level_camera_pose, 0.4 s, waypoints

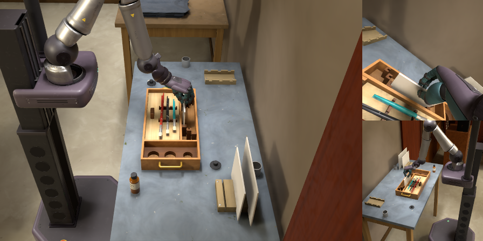R 32 982 1207, 14 99 0, 99 -14 0, 1, tips 15 39 124, 23 55 125, 6 55 124, -10 43 56, -21 40 53. Base. Camera 1108, 1 67 74, 100 -2 0
R508746552514599500599486500001t500500500i500500500m500500500r500500500l500500500 B500500500

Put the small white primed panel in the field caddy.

R508746552515599501599485500000t501512496i499495499m499495499l500501500 B500501500
